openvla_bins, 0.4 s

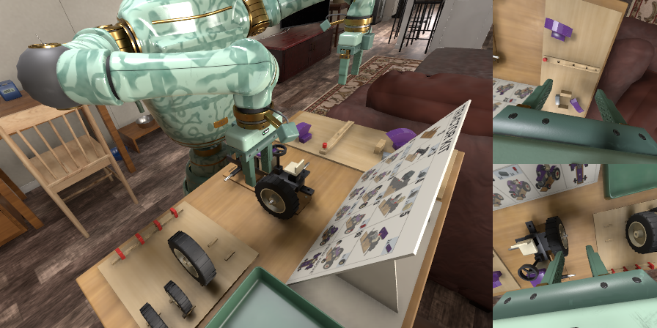R 26 19 507, 9 78 61, -65 52 -56, 42. L 307 -266 735, 9 78 62, 65 -52 56, 81. Base. Camera 498, -9 -78 -61

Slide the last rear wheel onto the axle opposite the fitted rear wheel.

76 165 101 128 130 128 97 128 128 128 128 128 128 188 128 128 128
